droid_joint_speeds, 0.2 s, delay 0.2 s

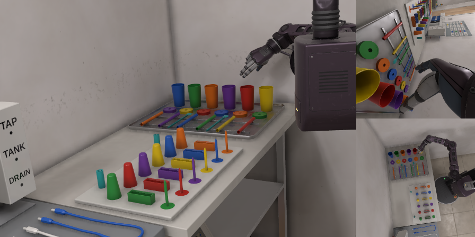R joints 87 123 -89 77 142 -63 -129, 238 -632 170, 57 -40 -72, 58 82 0, 81, tips 13 -11 103, 20 89 104, 5 90 105, -8 34 56, -18 33 50. Torso joints 596. Base. Camera 226 1197 555, 16 -94 -29, -99 -14 -9

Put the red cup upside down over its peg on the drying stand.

[0.08, 0.00, -0.03, 0.03, -0.07, 0.00, 0.04, 0.00, 0.000, 0.000, 0.000, 0.000, 0.000, 0.000, 0.000, 0.000, 0.000, 0.000, 0.000, 0.000, 0.000, 0.000, 0.000, -0.011, 0.000, 0.000, 0.00]
